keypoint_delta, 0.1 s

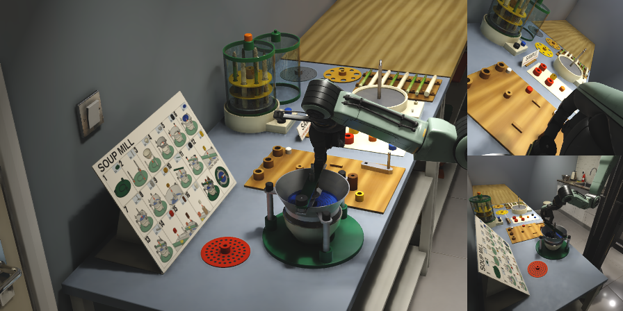R 166 893 1543, 0 100 4, 31 -3 95, 10, tips 22 36 128, 24 75 130, 8 53 76, -13 51 67. Base. Camera 1059, -3 49 87, 100 6 0

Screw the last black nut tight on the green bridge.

R500500500504499509499500491t501509496i501490496m500500500r500500500 B500500500
